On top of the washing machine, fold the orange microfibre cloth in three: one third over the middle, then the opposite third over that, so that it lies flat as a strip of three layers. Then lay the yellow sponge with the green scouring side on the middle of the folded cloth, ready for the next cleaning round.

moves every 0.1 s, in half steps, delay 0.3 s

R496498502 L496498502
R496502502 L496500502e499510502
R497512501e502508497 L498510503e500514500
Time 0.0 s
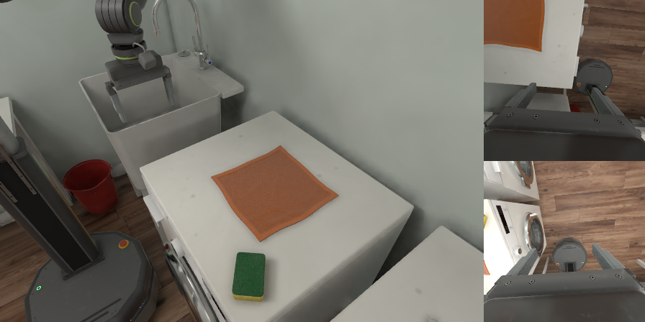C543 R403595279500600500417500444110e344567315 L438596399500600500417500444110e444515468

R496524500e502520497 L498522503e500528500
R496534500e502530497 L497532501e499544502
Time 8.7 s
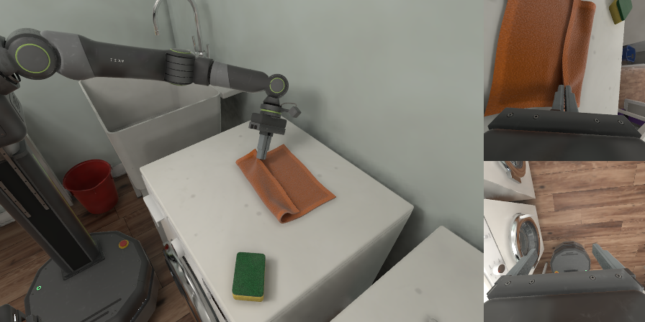C543 R403637279500600500417500444110e344609315 L506653416476580445427448456002e448592453

hold
hold
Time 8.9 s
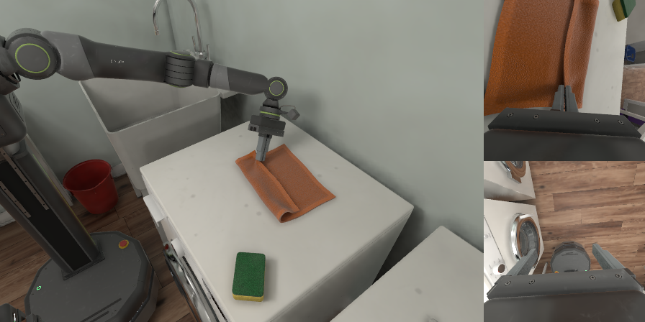C543 R403637280500600500417500444110e344609315 L506654416476580445427448456002e447593452

hold
L493494500
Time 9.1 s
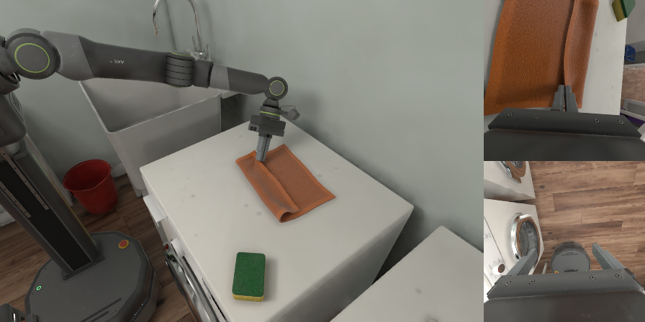C543 R403637280500600500417500444110e344609315 L506654416476580445427448456002e448593452

hold
hold
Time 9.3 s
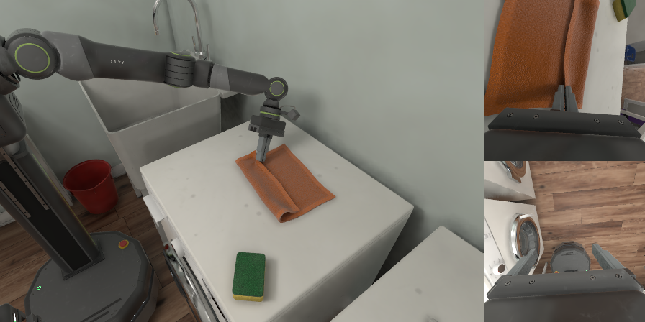C543 R403637279500600500417500444110e344609315 L506654416476580445427448456002e448593452

hold
L496498500500500500522
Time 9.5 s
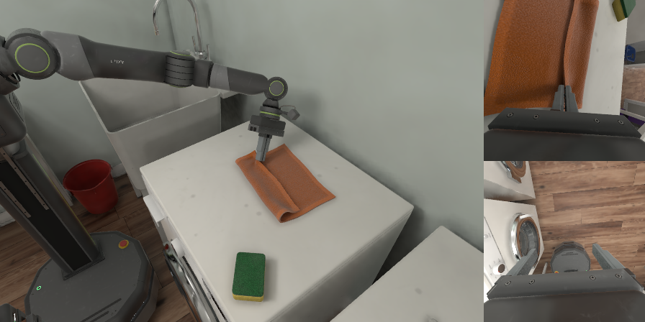C543 R403637279500600500417500444110e344609315 L506654416476580445427448456002e447593453

hold
hold
L495496501
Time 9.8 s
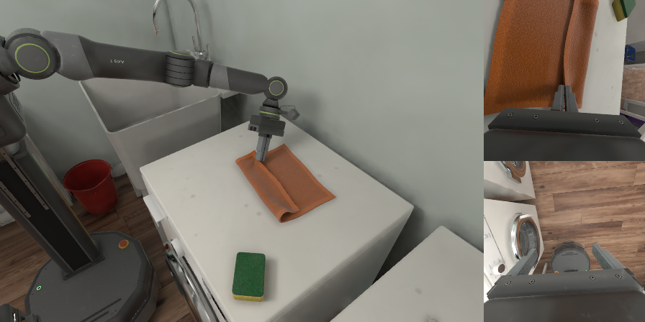C543 R403637280500600500417500444110e344609315 L506654416476580445427448456002e447593453

hold
hold
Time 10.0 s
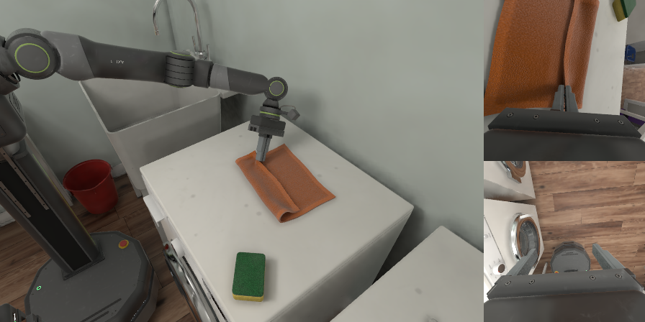C543 R403637279500600500417500444110e344609315 L506654416476580445427448456002e447593452

L498482511
L507456527
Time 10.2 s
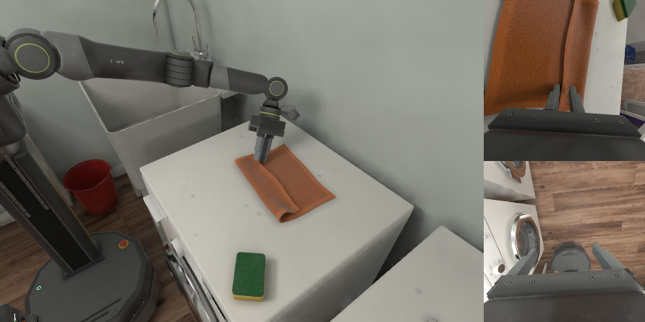C543 R403637279500600500417500444110e344609315 L506654416476580445427448456024e447593452

L507452530
L501472514
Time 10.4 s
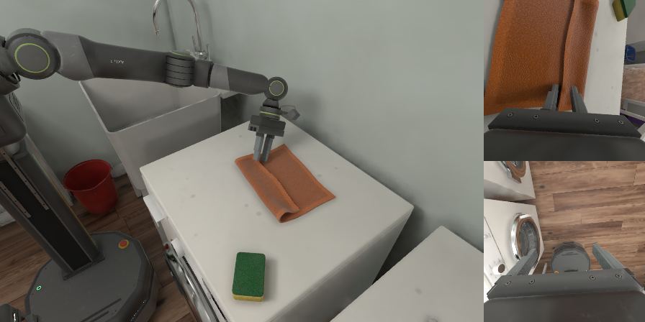C543 R403637279500600500417500444110e344609315 L506654416476580445427448456024e447593452

hold
hold
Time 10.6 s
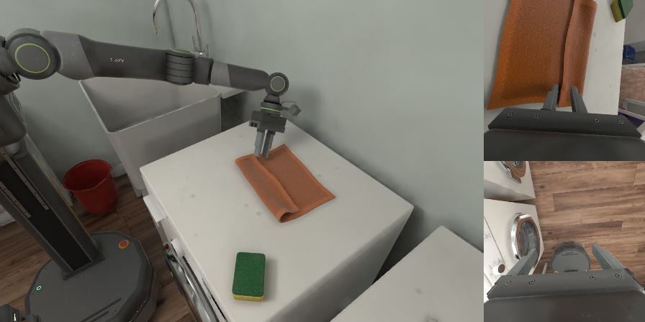C543 R403637279500600500417500444110e344609315 L507650419476580445427448456024e448590453

hold
hold
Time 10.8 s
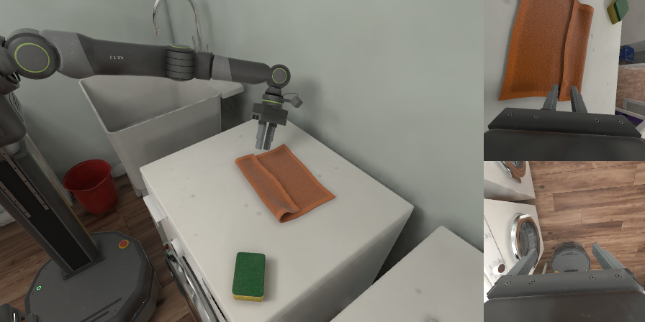C543 R403637280500600500417500444110e344609315 L508647421476580445427448456024e449588453

hold
L493498500
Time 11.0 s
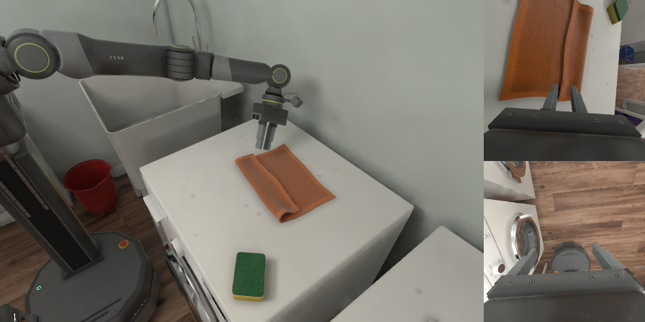C543 R403637279500600500417500444110e344609315 L508647421476580445427448456024e449588453

hold
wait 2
L501496482502500492506
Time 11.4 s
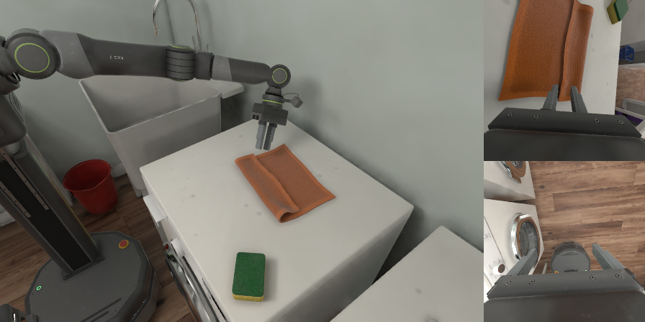C543 R403637279500600500417500444110e344609315 L508647421476580445427448456024e449588453

L510496460505502484500
L521496438506504478500
L529496422508504475500
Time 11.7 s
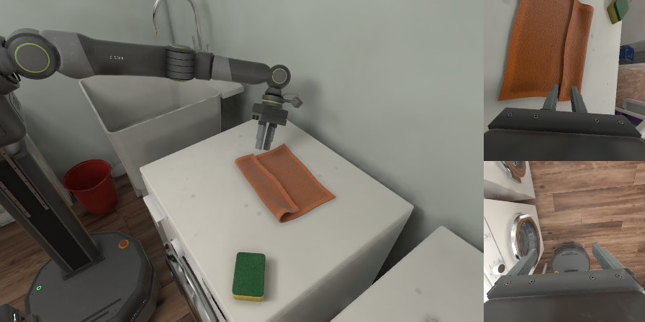C543 R403637279500600500417500444110e344609315 L508647421476580445427448456024e449588453

L531496414509502470500
L532496412510502468500
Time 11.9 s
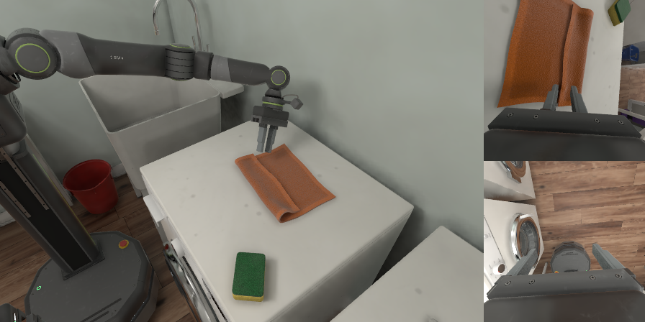C543 R403637280500600500417500444110e344609315 L510647417480582447424453456024e448588454

L532496412510504468500
L532496412510504468500
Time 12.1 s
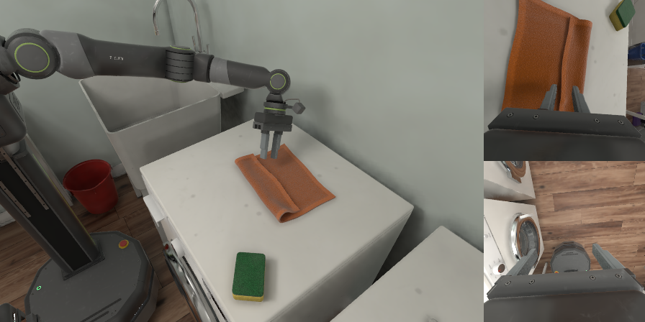C543 R403637280500600500417500444110e344609315 L513647408487586450419462455030e449589452

L533498415509504470500
L532500421509504473500
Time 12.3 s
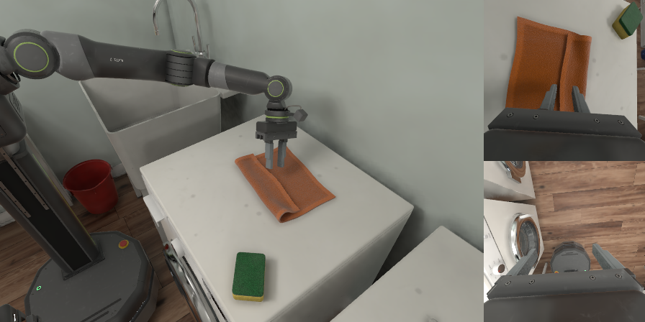C543 R403637279500600500417500444110e344609315 L517647398497588453415473455030e450591449

L520510440506502483500
L509518461502500492500
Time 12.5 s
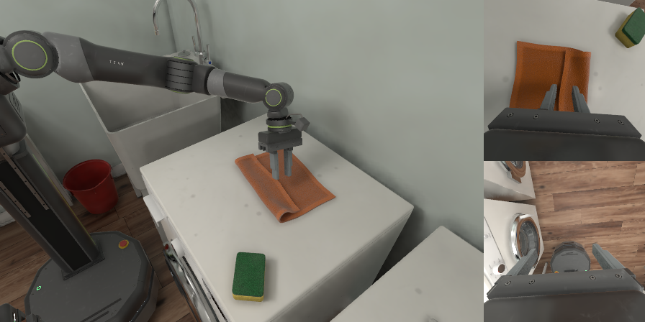C543 R403637279500600500417500444110e344609315 L521647388507590457412485456030e451595443

L502512485500500496500
L498502499
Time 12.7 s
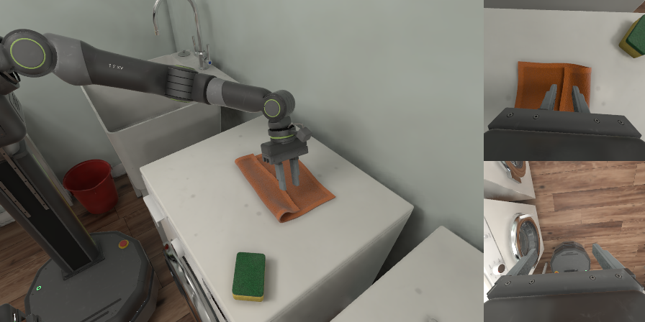C543 R403637279500600500417500444110e344609315 L525647379515590460410496457030e452598436

hold
hold
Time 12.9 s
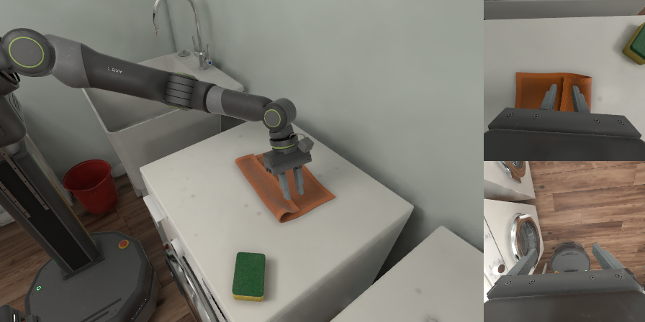C543 R403637279500600500417500444110e344609315 L527649374518590461410499457030e452600431

hold
hold
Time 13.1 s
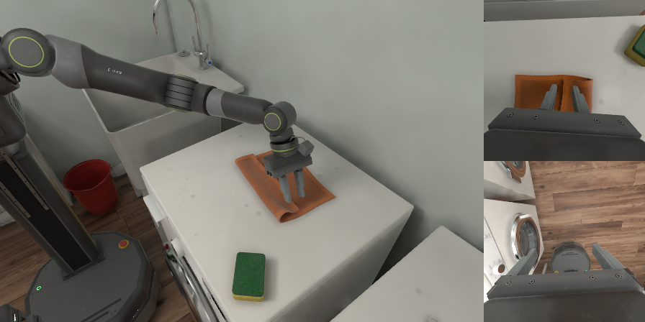C543 R403637279500600500417500444110e344609315 L527650374519590461410500457030e452601431

L497498501
L499496502
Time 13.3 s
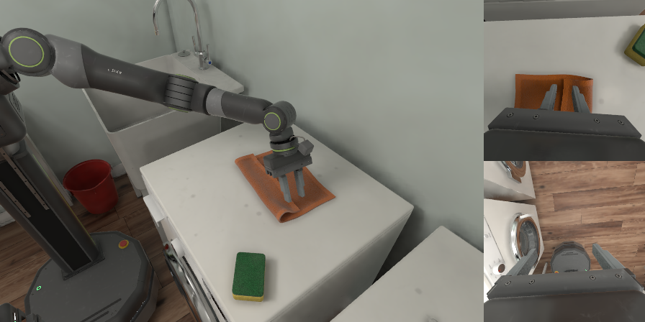C543 R403637280500600500417500444110e344609315 L527650374519590461410500457030e452601431

L499496502
hold
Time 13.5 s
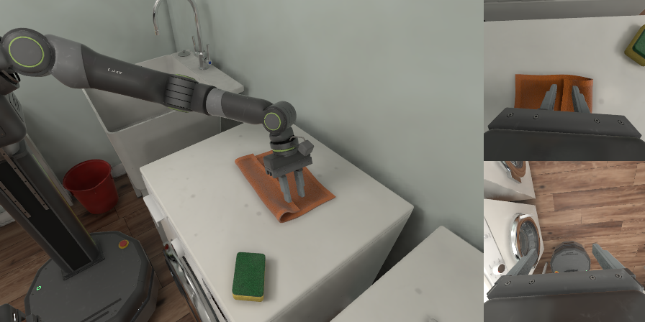C543 R403637279500600500417500444110e344609315 L527650374519590461410500457030e452601431

hold
L496510502
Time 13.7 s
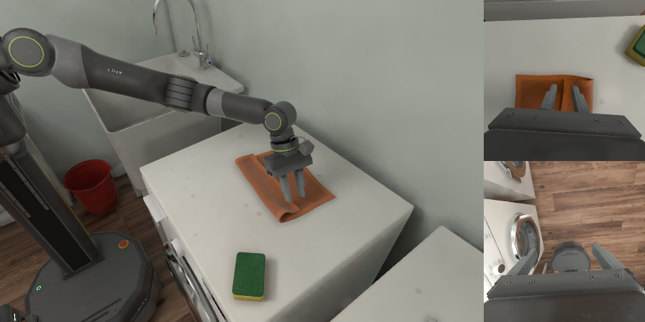C543 R403637279500600500417500444110e344609315 L527650374519590461410500457030e452600430

L495524504
L495528504
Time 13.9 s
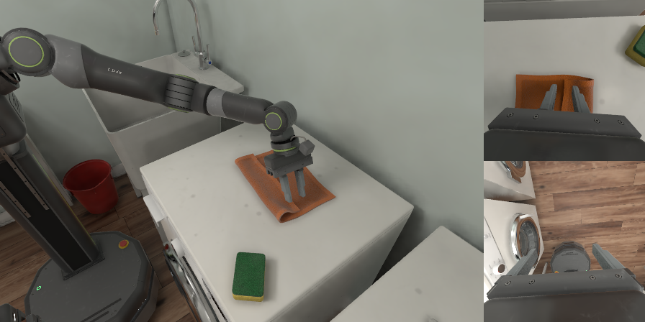C543 R403637279500600500417500444110e344609315 L528650374519590461410500457030e452600430

L496522502500500500491
L491510499
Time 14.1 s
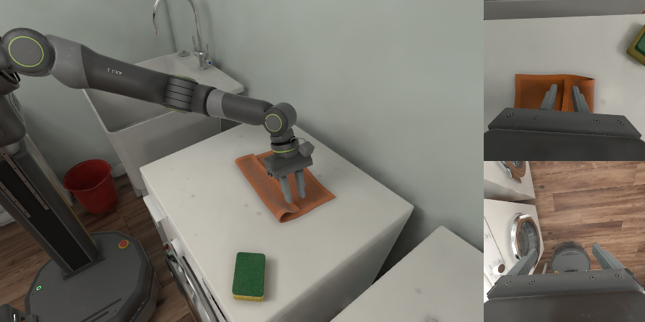C543 R403637279500600500417500444110e344609315 L527652374519590461410500457030e452601430

L488500497500500500483
L488498497
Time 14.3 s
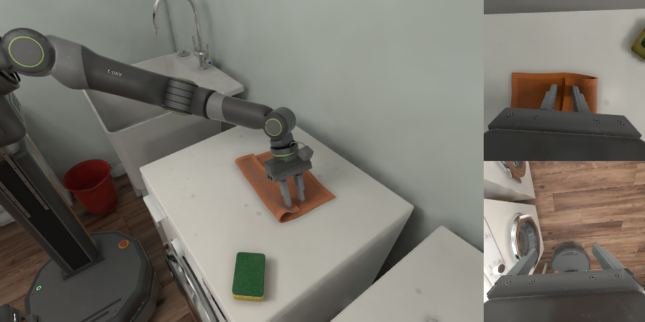C543 R403637279500600500417500444110e344609315 L527656374519590461410500457030e451602429

L489498498500500500487
L488498497
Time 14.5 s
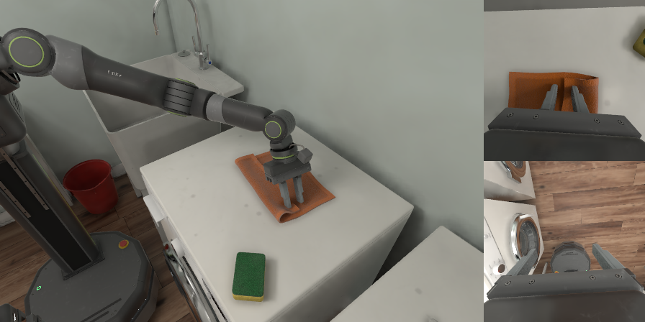C543 R403637279500600500417500444110e344609315 L527656374518590461410500457020e451603429

L488498497
hold
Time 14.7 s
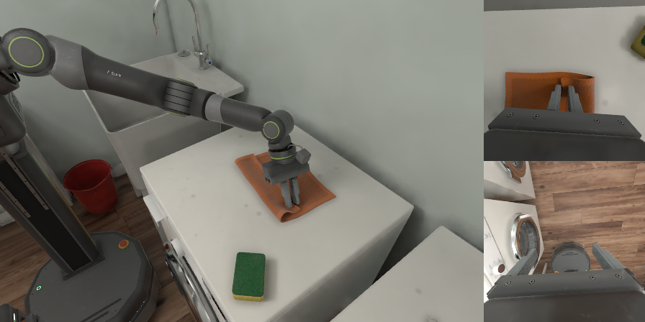C543 R403637279500600500417500444110e344609315 L526656374518590461410500457006e450603430

hold
hold
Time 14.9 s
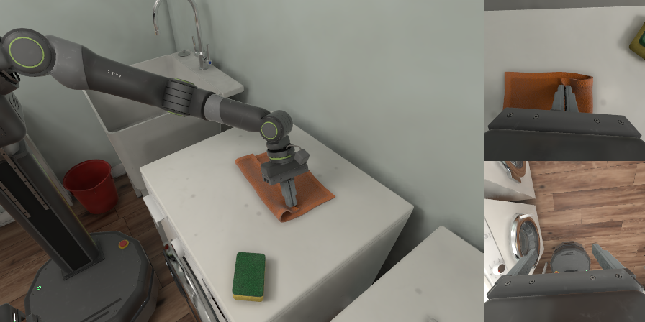C543 R403637279500600500417500444110e344609315 L525656373518590461410500457002e450604430

L506492501495500509500
L516484505490500517500
L521484504490498517500
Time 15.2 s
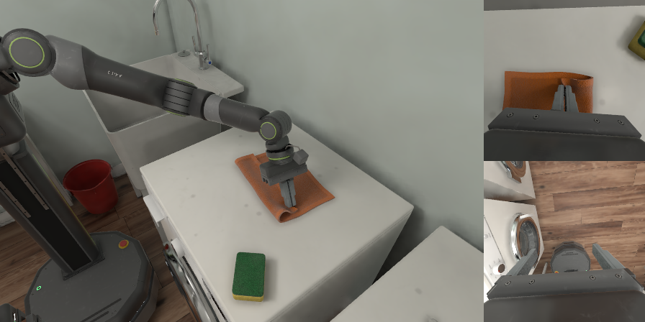C543 R403637280500600500417500444110e344609315 L525656373519590461410500457002e450604431

L520488502491498515500
L506492501494500510500
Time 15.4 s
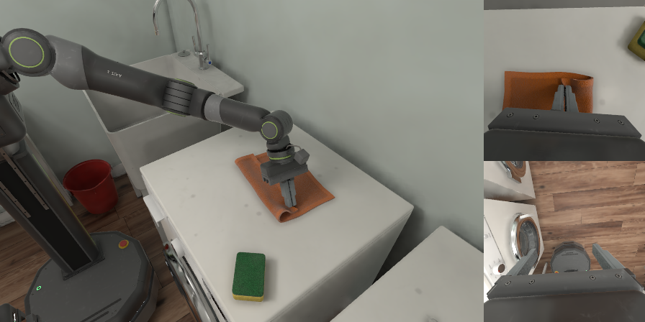C543 R403637280500600500417500444110e344609315 L525656373516590459410497457002e451603429

hold
hold
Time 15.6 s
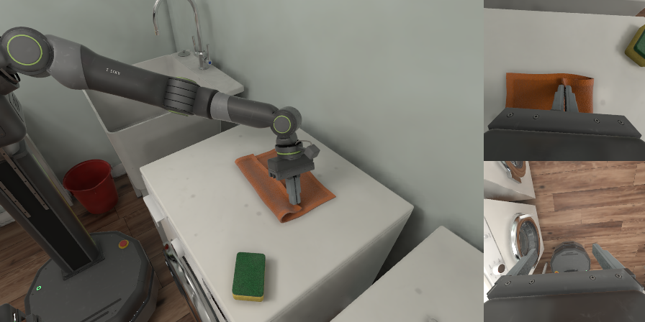C543 R403637279500600500417500444110e344609315 L528654374510589455410488457002e453599424

hold
hold
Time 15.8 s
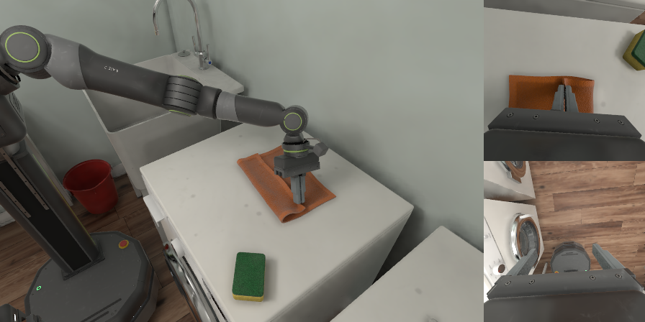C543 R403637279500600500417500444110e344609315 L530654373506588453411483458002e456595418

hold
hold
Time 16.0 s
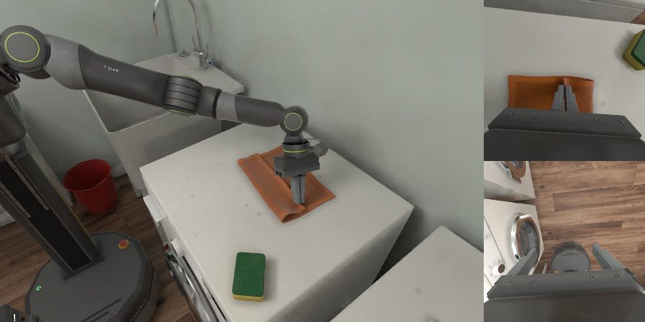C543 R403637279500600500417500444110e344609315 L530654374506588453411483458002e456596418

hold
L492494502
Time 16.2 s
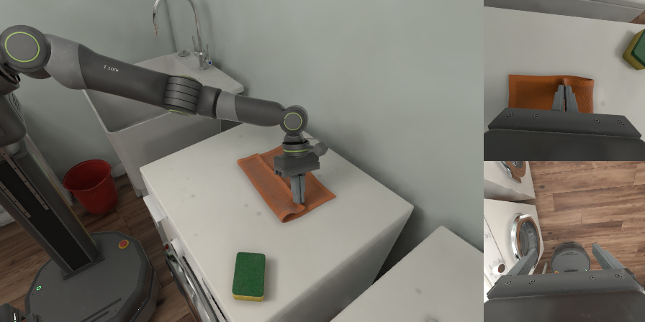C543 R403637280500600500417500444110e344609315 L530654374506588453411483458002e455595418

hold
hold
L493496500
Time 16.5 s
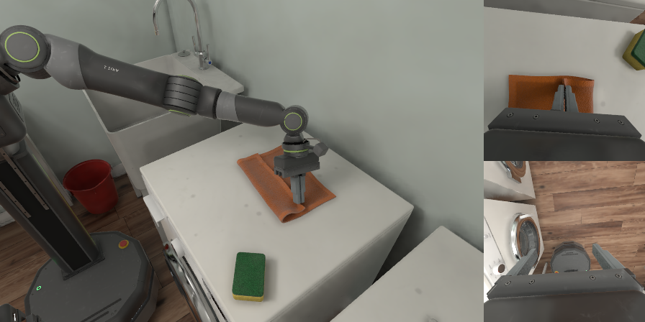C543 R403637279500600500417500444110e344609315 L530654374506588453411483458002e456595418

L493496500500500500522
hold
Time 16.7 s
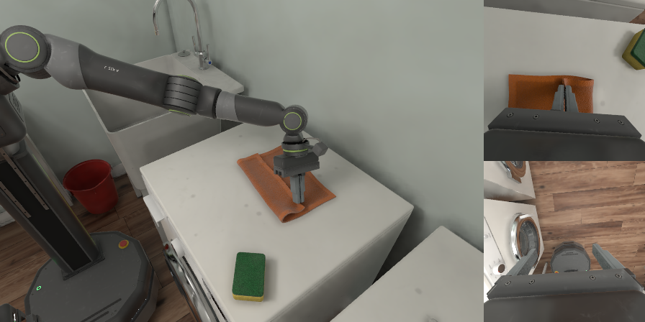C543 R403637279500600500417500444110e344609315 L530654374506588453411483458002e455596419

hold
hold
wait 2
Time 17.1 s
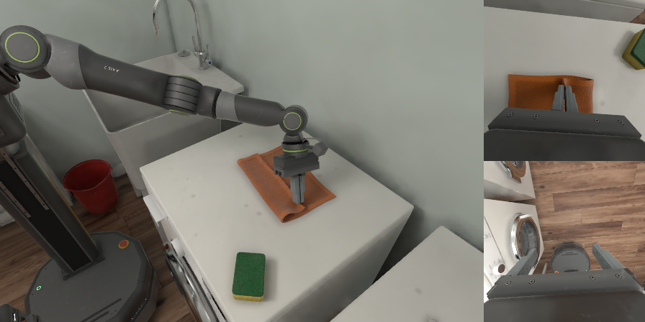C543 R403637279500600500417500444110e344609315 L530654374506588453411483458002e455596419

L494486510
L493468524
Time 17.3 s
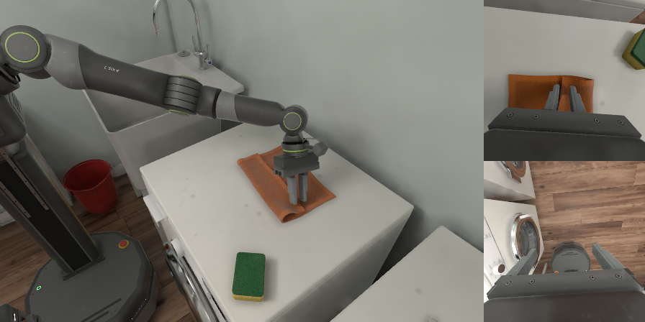C543 R403637279500600500417500444110e344609315 L530654374506588453411483458024e455596419

L494462552504500498506
L497468582509500496500
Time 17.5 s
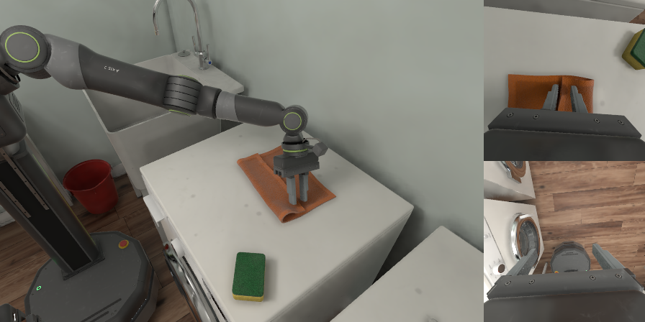C543 R403637279500600500417500444110e344609315 L529654374506588453411483458024e455596419

L501480603514500497500
L502494609516500496500
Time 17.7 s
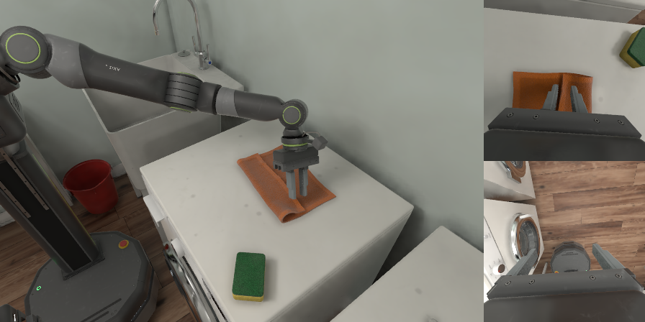C543 R403637279500600500417500444110e344609315 L529650377506588453411484458024e455595422

L504502610518502497500
L504502610518502497500
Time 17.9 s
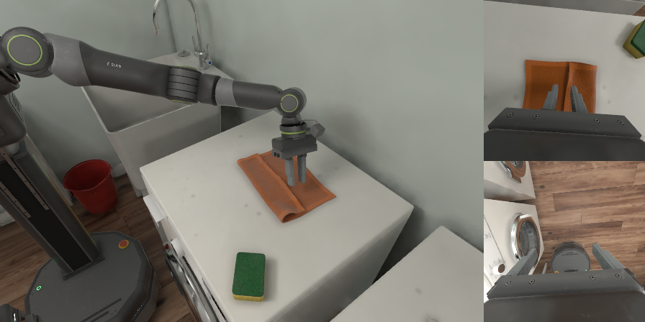C543 R403637280500600500417500444110e344609315 L530647388507590458411487457027e455594430

L501504610516500496500
L502506609516500496500
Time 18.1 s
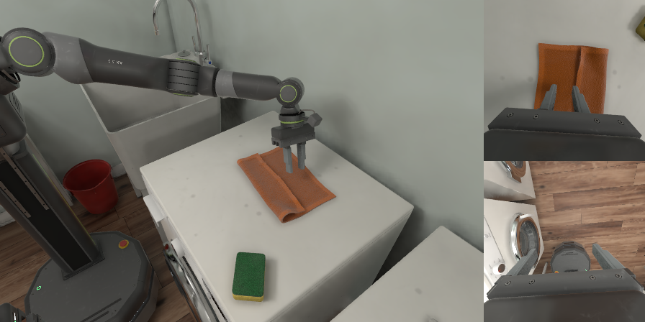C543 R403637280500600500417500444110e344609315 L531647400508593464410491456030e454592436

L502514593514500497500
L500526561
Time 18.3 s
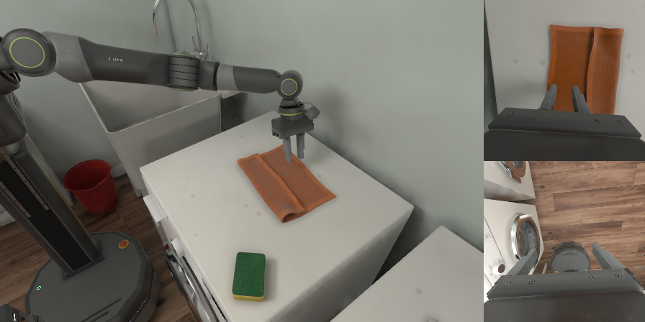C543 R403637279500600500417500444110e344609315 L532648412509595470410495457030e454589439

L496526530503500499500
L493512508
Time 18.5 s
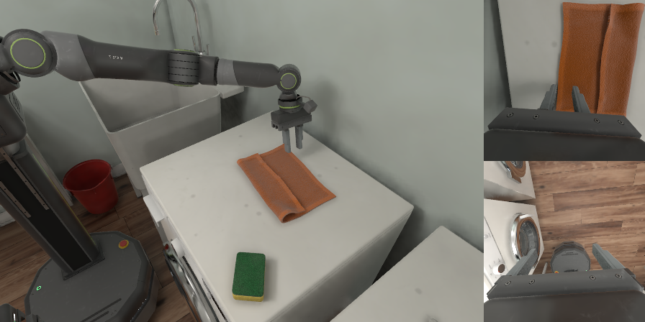C543 R403637280500600500417500444110e344609315 L533649424510596475410499456030e453588443

hold
hold
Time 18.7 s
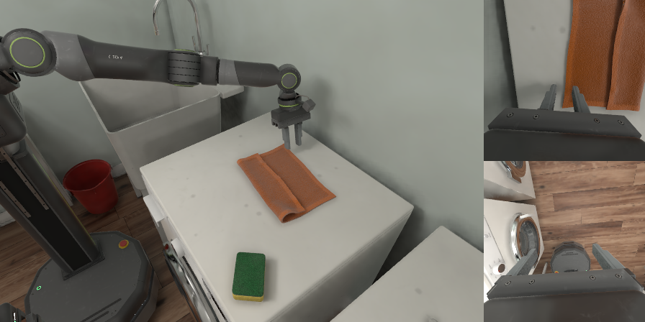C543 R403637280500600500417500444110e344609315 L533653430511597477410499456030e454587441

hold
hold
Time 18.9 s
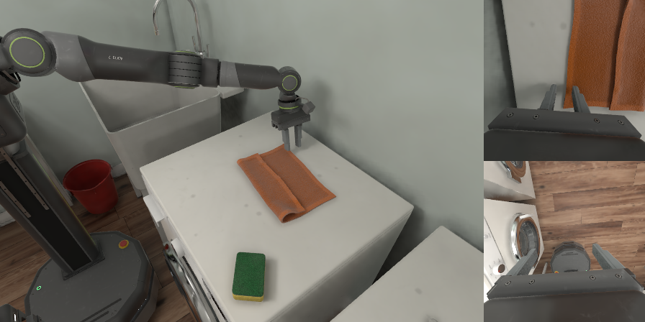C543 R403637279500600500417500444110e344609315 L533654430510597477410500457030e454588440

L493496500
L491496499
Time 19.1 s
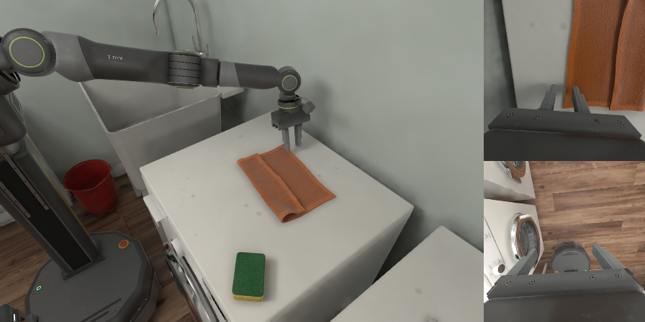C543 R403637279500600500417500444110e344609315 L533654430511597477410500456030e454588440

hold
hold
hold
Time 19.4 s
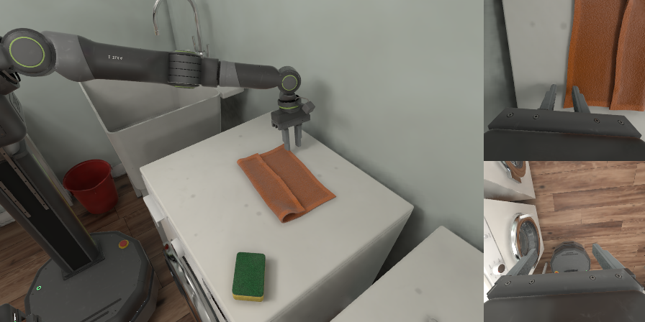C543 R403637279500600500417500444110e344609315 L533654430511597477410500456030e454588440

L491508499
L491518499
